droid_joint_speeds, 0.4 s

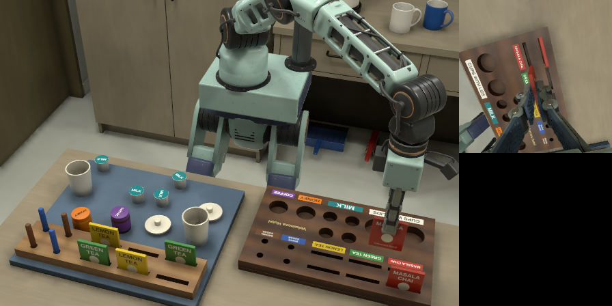R joints -31 50 23 56 -17 76 -40, 507 426 168, -1 1 -100, 100 -1 -1, 6. Torso joints 338. Base. Camera 1372 365 965, -76 -23 -61, -29 96 0

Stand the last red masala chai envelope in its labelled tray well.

[-0.21, 0.31, -0.04, -0.28, -0.05, -0.05, 0.12, 0.95, 0.000, 0.000, 0.000, 0.000]
